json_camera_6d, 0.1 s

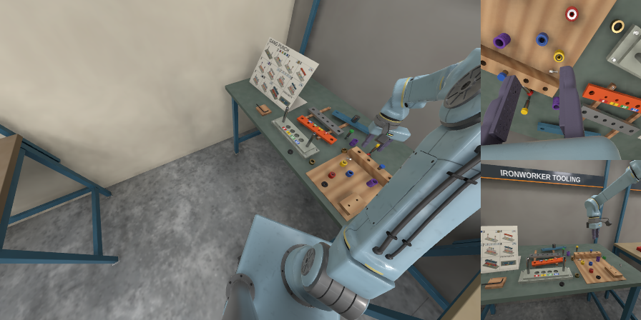R 468 -58 593, -7 68 73, -93 -31 20, 41. Camera 699, 0 -55 -84
{"arm": {"position": [0.468, -0.058, 0.593], "rotation": [-0.367, 0.666, -0.649, -0.928, -0.313, 0.203], "gripper": 0.041}}

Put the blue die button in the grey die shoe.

{"arm": {"position": [0.497, -0.037, 0.631], "rotation": [-0.363, 0.634, -0.683, -0.928, -0.313, 0.203], "gripper": 0.041}}
